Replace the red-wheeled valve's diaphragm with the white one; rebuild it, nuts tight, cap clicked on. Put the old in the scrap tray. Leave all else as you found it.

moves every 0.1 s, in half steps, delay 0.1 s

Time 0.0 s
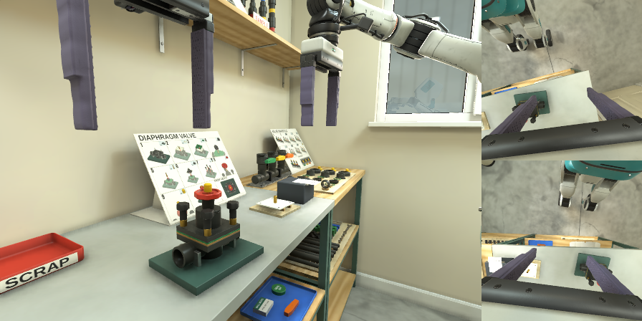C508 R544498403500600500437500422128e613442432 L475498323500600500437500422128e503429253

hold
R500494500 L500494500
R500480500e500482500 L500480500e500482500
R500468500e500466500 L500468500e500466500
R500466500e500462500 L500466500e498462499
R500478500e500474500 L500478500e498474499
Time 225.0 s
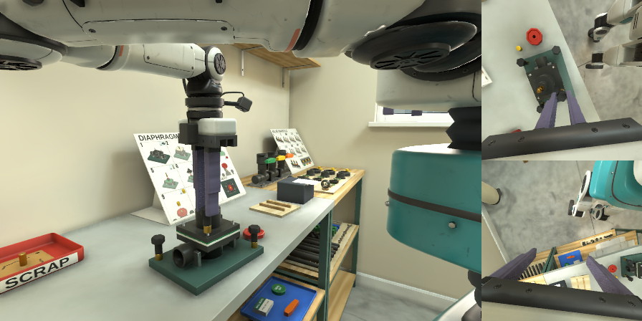C508 R607491429500600500414500449128e678448425 L482539371500600501565501424024e453475302

hold
L500504497
hold
hold
L500504497499550502500
L498504499499600502500
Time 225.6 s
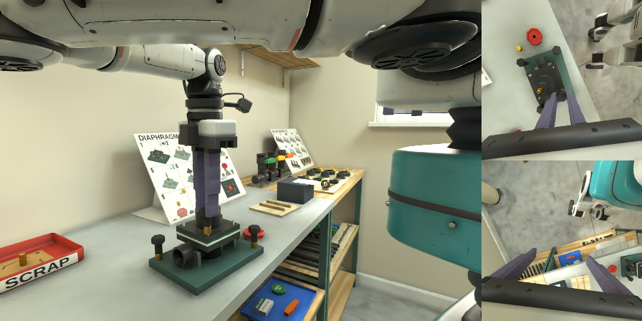C508 R607491429500600500414500449128e678448425 L482539371500600501561500421024e453475302

L498504499499618502500e498494499
L498504499499620502500
L498504499499620502500
L498504499500620500500
L498504499500620500500
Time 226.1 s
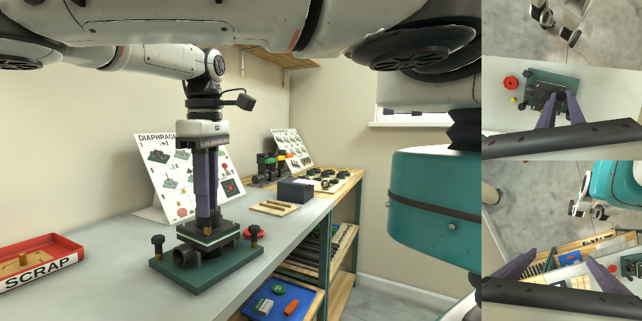C508 R607491429500600500414500449128e678448425 L482539371501600500458500409024e452475302

L500504497500620503500
L498504499502620501500e502498501
L498504499500622500500
L500504497499622502500
L500504497500620500500
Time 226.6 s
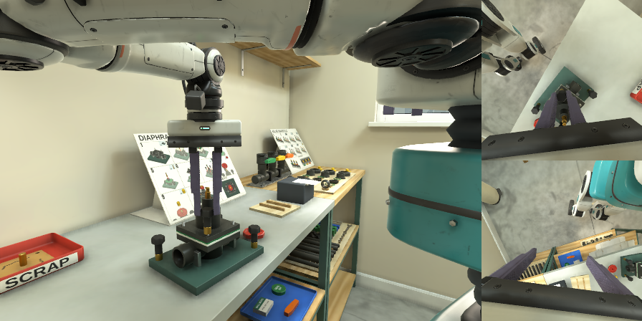C508 R607491429500600500414500449128e678447425 L482539371500600500400500499024e453475302

L498504499500620500500e500498500
L498504499502620501500
L498504499502620501500
L498504499502620501500e500496497
L498504499502620501500
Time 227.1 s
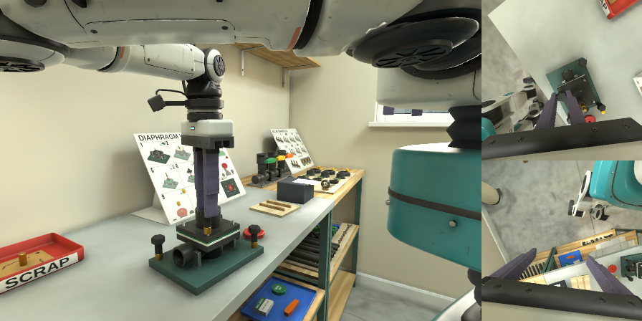C508 R607491429500600500414500449128e678447425 L482540371501600500455501589024e453475302

L498504499502620501500
L498504499502620501500
L498504499502620501500
L498504499502620501500e500494497
L498504499502622501500
